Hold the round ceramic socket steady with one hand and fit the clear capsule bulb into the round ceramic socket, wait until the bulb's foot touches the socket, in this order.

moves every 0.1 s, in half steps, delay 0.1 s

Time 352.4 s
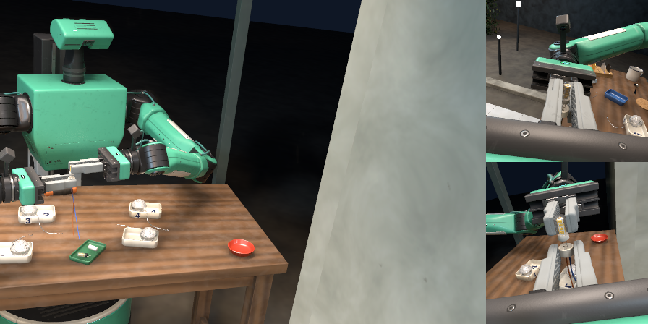C521 R414640537583500556556500417016e293614555 L411630536416503446446499584011e484662649

L500504502
L500504504
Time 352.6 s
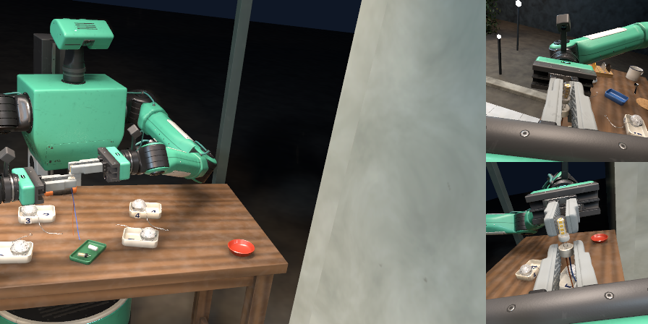C521 R414640537583500556556500417016e293614555 L411630535416503446446499584011e484662649

L500504504
L500506504
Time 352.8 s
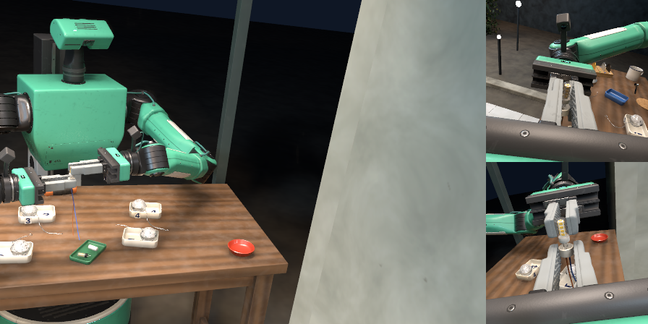C521 R414640537583500556556500417016e293614555 L411630535416502446446499584011e484663649

L500508504
L500508502
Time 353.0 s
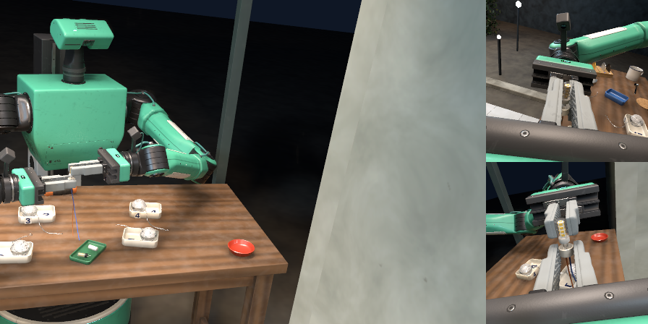C521 R414640537583500556556500417016e293614555 L411631536416502446446499584011e484663649

L500510502
L500510502
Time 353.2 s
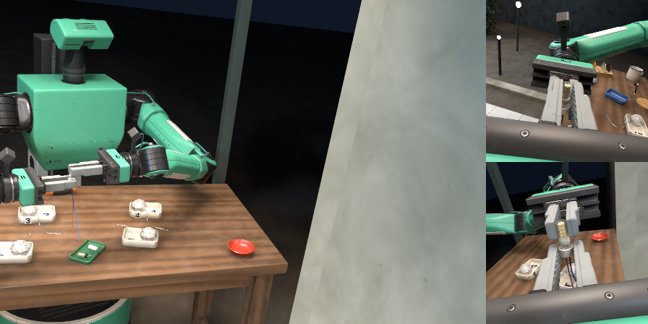C521 R414640537583500556556500417016e293614555 L411632535416502446446499584011e484664649

L500512504
L500510504
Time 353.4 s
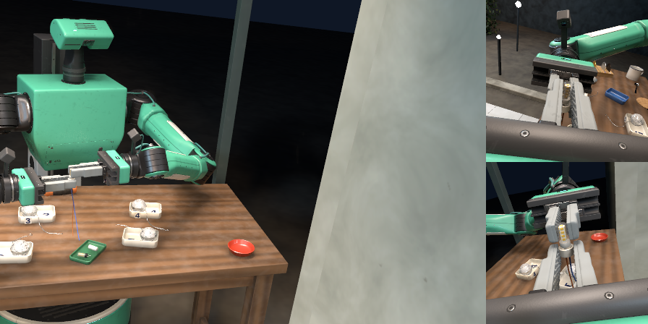C521 R414640537583500556556500417016e293614555 L411632535416502446446499584011e484664649

R500494504500500500500 L500510502
hold
